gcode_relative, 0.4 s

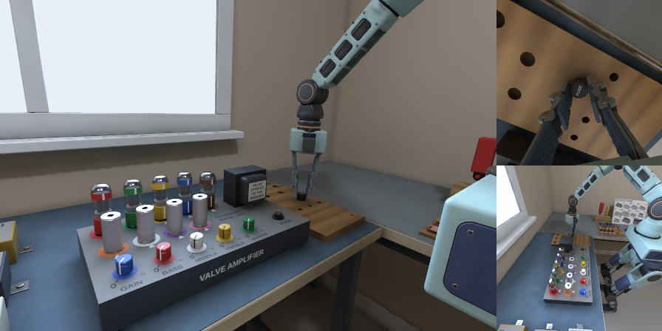R 514 -188 48, 0 1 -100, -71 -71 -1, 25. Base. Camera 51 382 297, 76 -60 -24, -61 -79 5

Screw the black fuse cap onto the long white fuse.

G91 G1 X-15.5 Y29.6 Z70.6 A-0.1 B-0.2 C10.9 S12.0
